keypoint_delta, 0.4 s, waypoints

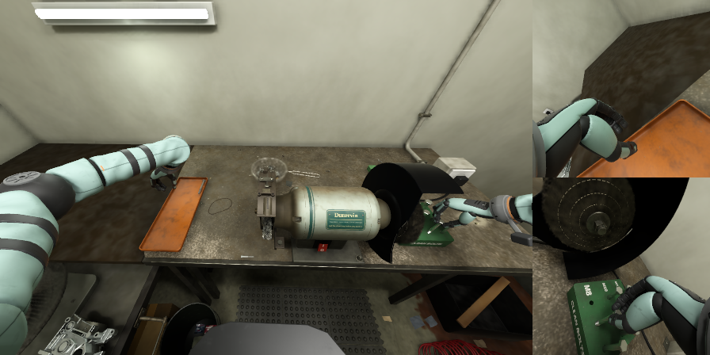R 508 447 289, -2 100 2, -49 -3 87, 5, tips 12 29 104, 18 46 105, 3 49 105. L -368 483 466, 3 100 6, 99 -3 9, 24, tips 12 -21 104, 18 -58 105, 4 -58 105. Base. Head 2 40. Camera 550, 0 68 73, 100 0 0

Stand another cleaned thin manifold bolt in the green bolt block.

R501512500496501504501501495t500509497i499497499m500494497 L500500500504500500495500500t500500500i500500500 B500500500
